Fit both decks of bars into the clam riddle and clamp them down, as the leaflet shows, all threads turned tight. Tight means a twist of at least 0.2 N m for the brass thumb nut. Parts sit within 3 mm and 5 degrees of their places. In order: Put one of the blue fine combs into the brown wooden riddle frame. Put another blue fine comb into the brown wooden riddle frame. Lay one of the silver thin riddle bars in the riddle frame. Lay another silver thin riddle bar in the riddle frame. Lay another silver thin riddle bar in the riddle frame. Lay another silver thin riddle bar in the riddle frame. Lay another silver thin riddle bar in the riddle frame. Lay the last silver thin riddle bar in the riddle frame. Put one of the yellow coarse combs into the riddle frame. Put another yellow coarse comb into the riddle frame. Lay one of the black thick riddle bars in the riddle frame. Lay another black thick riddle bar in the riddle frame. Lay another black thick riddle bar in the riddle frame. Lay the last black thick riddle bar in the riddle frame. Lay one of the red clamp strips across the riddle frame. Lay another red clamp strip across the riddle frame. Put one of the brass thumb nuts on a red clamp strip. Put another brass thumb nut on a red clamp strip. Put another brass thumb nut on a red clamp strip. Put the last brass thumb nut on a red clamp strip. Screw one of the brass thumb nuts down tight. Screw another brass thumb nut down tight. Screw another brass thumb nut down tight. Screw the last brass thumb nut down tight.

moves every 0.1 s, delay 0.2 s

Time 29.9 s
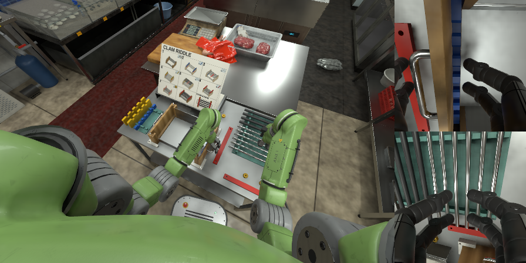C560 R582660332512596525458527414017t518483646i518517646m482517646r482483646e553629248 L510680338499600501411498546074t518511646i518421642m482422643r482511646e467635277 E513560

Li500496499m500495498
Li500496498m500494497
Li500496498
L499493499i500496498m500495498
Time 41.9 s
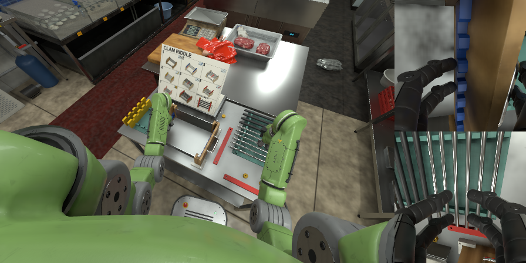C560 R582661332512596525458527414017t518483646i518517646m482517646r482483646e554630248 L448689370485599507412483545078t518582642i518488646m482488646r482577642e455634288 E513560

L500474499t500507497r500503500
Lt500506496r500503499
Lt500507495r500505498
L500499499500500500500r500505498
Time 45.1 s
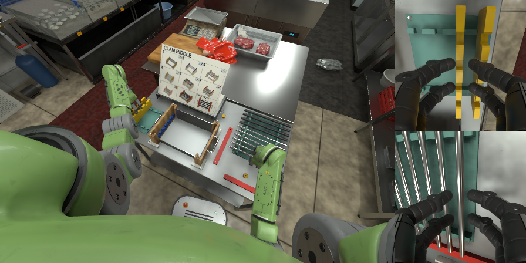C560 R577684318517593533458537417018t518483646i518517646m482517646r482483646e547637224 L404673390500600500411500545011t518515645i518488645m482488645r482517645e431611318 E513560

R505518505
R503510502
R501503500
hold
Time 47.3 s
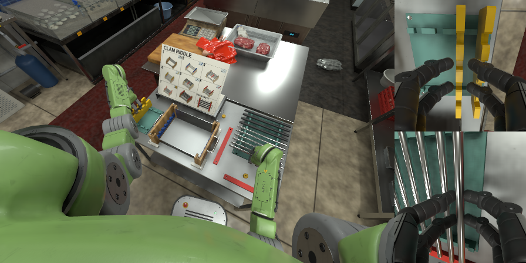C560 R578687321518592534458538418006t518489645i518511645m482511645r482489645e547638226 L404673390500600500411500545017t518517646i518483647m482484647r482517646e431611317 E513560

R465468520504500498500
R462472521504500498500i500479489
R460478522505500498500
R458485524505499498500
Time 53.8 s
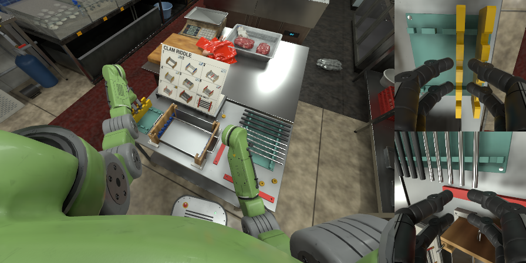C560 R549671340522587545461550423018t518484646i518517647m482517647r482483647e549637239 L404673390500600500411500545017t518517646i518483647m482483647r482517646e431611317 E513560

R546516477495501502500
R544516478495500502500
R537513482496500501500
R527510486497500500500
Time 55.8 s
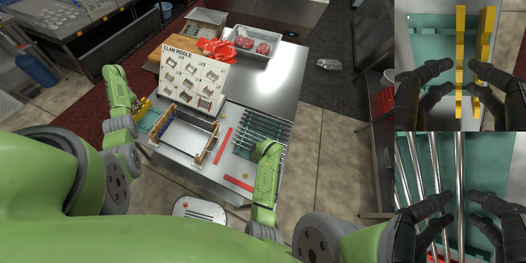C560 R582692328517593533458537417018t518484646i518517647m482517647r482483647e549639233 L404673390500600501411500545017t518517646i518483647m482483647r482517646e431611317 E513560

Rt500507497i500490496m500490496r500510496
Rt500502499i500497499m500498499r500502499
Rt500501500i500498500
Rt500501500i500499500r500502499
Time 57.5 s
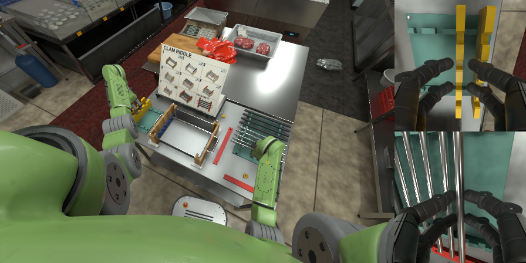C560 R580685328517593533458537417007t518489646i518512646m482512646r482489647e549639233 L404673390500600500411500545017t518517646i518483647m482483647r482517646e431611317 E513560

R462467515
R459472517
R456479517
R454485518
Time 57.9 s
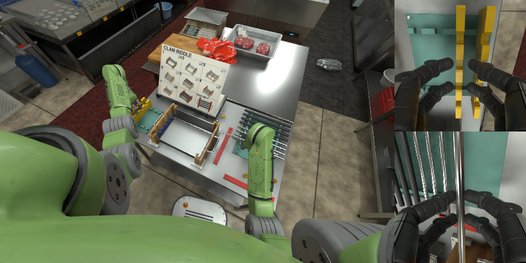C560 R564670335517593534459538417007t518489646i518512646m482512646r482489647e550636239 L404673390500600500411500545017t518517646i518483647m482483647r482517646e431611317 E513560

R453490518
R453493518
R452495519
R452497519
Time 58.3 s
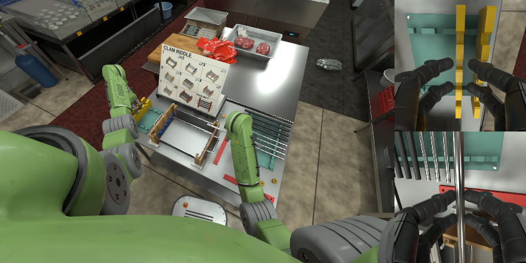C560 R544665343517593533458537417007t518489646i518512646m482512646r482489647e548634249 L404673390500600500411499545017t518517646i518483647m482483647r482517646e431611317 E513560

R452498518
R452499518
R453501518
R453503518
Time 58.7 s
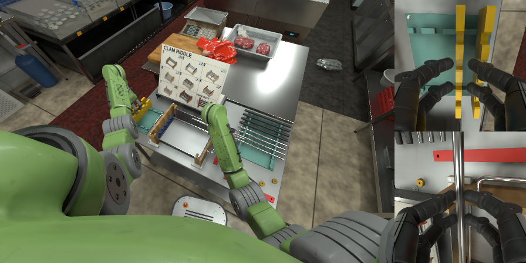C560 R522664351517593533458537417007t518489646i518512646m482512646r482489647e540631261 L404673390500600501411499545017t518517646i518483647m482483647r482517646e432611317 E513560

R453504518501500501500
R453505518
R455505517
R463503514
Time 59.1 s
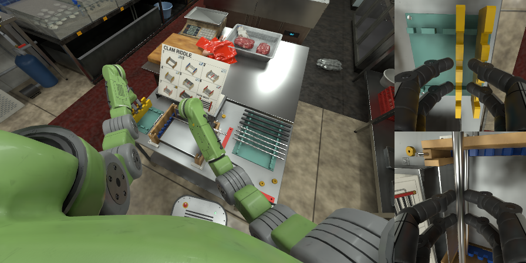C560 R502666360518593533458538417007t518489646i518512646m482512646r482489647e529626272 L404673390500600501411499545017t518517646i518483647m482483647r482517646e432611317 E513560

R474502510
R487501505
hold
hold
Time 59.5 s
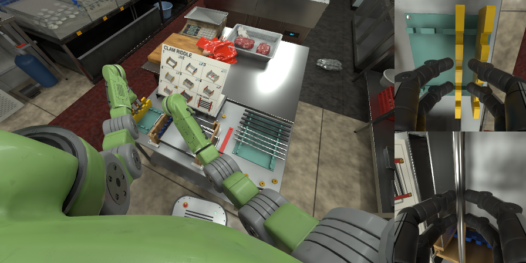C560 R487668366518593533458538417007t518489646i518512646m482512646r482489647e520619280 L405673390500600500411500545017t518517646i518483647m482483647r482517646e432611317 E513560

hold
hold
hold
R501506499
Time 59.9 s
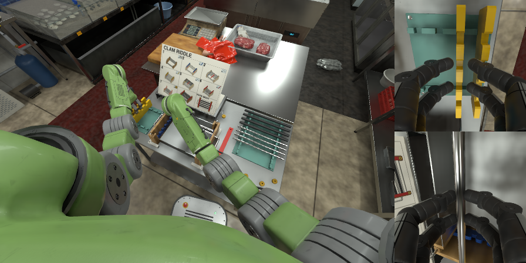C560 R487668366517593534458538417007t518489646i518512646m482512646r482489647e519619281 L404673390500600500411500545017t518517646i518483647m482483647r482517646e432611317 E513560

R501513498
R502515498
R502514498
R501519499
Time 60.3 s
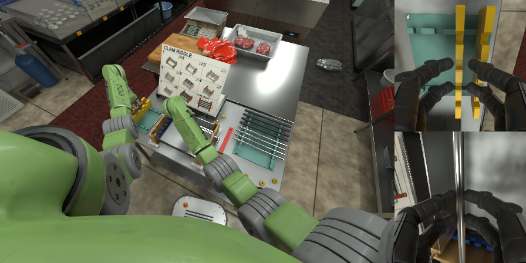C560 R487672366517593533458537417007t518489646i518512646m482512646r482489647e519620281 L405673390500600500411500545017t518517646i518483647m482483647r482517646e432611317 E513560

R500525499
R500527499
R501526498
R501520498
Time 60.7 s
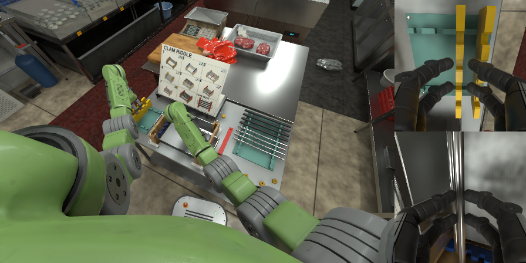C560 R487683366517593533458538417007t518489646i518512646m482512646r482489647e519622281 L405673390500600500411500545017t518517646i518483647m482483647r482517646e432611317 E513560

R501513499
R501506498
hold
Ri500488495r500513494
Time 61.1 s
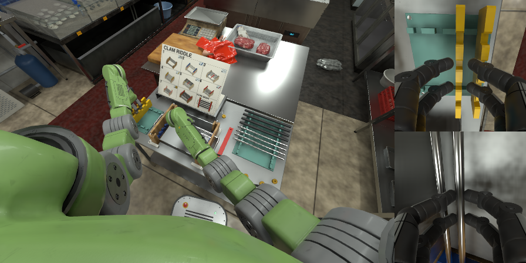C560 R487690366517593533458538417007t518489646i518512646m482512646r482489647e519622281 L405673390500600500411500545017t518517646i518483647m482483647r482517646e432611317 E513560

hold
Rt500506498i500490496m500491497r500510496
Rt500502499i500497499m500497499r500503499
Rt500499500i500501500m500501500r500499500
Rt500499500i500501500m500501500r500499500
Rt500498500i500502500m500502500r500498500
Rt500498500i500502500m500502500r500498500
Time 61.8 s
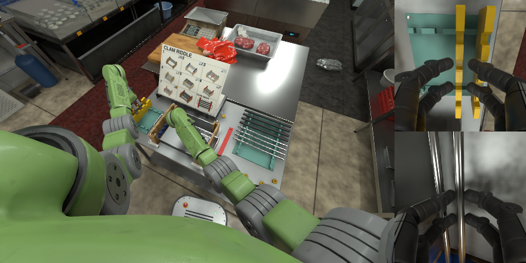C560 R487690366517593534458538417010t518487646i518513646m482513646r482487647e519623281 L405673390500600500411500545017t518517646i518483647m482483647r482517646e432611317 E513560

Rt500498500i500502500m500502500r500498500
Rt500498500i500502500r500497500
Rm500501500
Rt500499500m500501500
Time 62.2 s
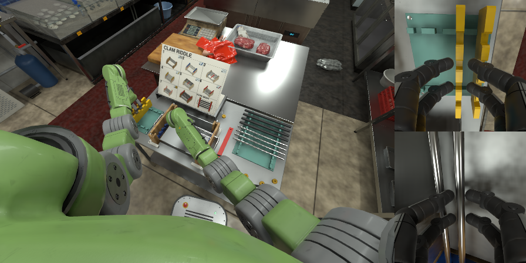C560 R487690366517593534458538417015t518485646i518515646m482515646r482485647e519623281 L405673390500600500411500545017t518517646i518483647m482483647r482517646e432611317 E513560

R501498498t500499500i500501500m500501500
R502489495
R507478491
R520471488
R535470486
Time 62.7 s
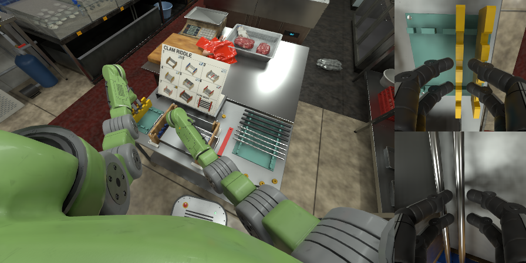C560 R487688365517593534458538417017t518483647i518516646m482516646r482483647e520623280 L405673390500600500411500545017t518517646i518483647m482483647r482517646e432611317 E513560

R542470485
R544470485
R544472485499501499500
R545475485
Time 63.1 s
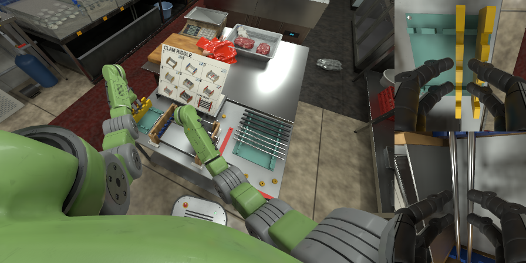C560 R499676360516593534458538417018t518483647i518517646m482517646r482483647e528628272 L405673390500600500411500545017t518517646i518483647m482483647r482517646e432611317 E513560

R548482484
R550491483
R552500482
R552507482
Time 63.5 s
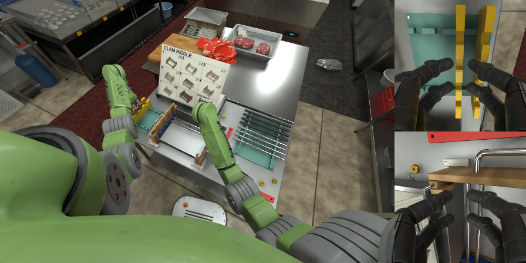C560 R519665353516593534458538417018t518483647i518517646m482517646r482483647e538630264 L404673390500600500411500545017t518517646i518483647m482483647r482517646e432611317 E513560

R550512483
R550515483
R549516483
R549516482
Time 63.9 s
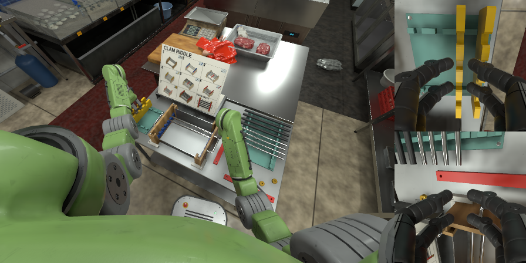C560 R540668346516593533458537417018t518483647i518517646m482517646r482483647e546634254 L404673390500600500411500545017t518517646i518483647m482483647r482517646e431611317 E513560

R548516482
R548516483
R548515483
R547515483
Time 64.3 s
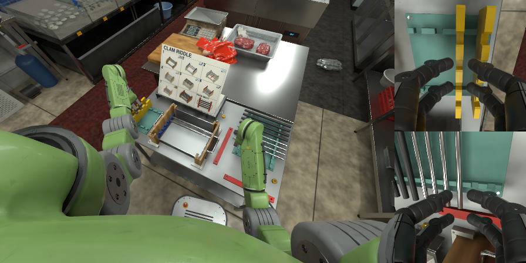C560 R561675339516593533458537417018t518483647i518517646m482517646r482483647e550637244 L404673390500600500411500545017t518517646i518483647m482483647r482517646e431611317 E513560

R538512486
R527509490
R515504494
hold
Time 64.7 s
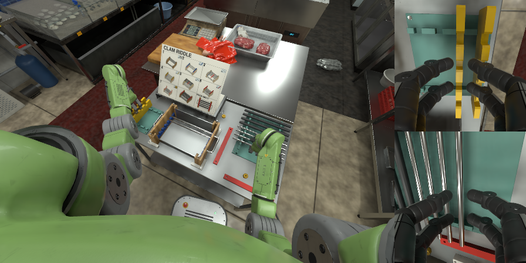C560 R580681333516593533458537417018t518483647i518517646m482517646r482483647e551638239 L404673390500600500411500545017t518517646i518483647m482483647r482517646e431611317 E513560

hold
hold
R502509502
R504518505
